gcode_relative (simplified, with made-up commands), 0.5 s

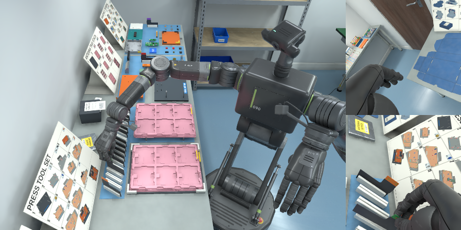R 577 -522 110, 0 0 -100, 100 2 0, 0, tips 15 42 124, 23 53 125, 7 53 124, -10 40 61, -21 40 55. L 607 165 487, 0 0 -100, -100 0 0, 96, tips 15 12 123, 21 -106 124, 4 -106 125, -13 -107 122, -28 -104 102. Base. Camera 1109 106 1095, -64 -37 -67, -53 85 4

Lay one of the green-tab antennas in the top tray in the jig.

T1 G91 G1 X-43.5 Y91.4 Z14.4 A4.6 B11.8 C-12.5 S0.0
T1 M100 (ring) 0.1 0.5 -2.5
T1 M100 (little) -0.5 -0.2 -1.4
T2 G91 G1 X0.1 Y0.3 Z0.0
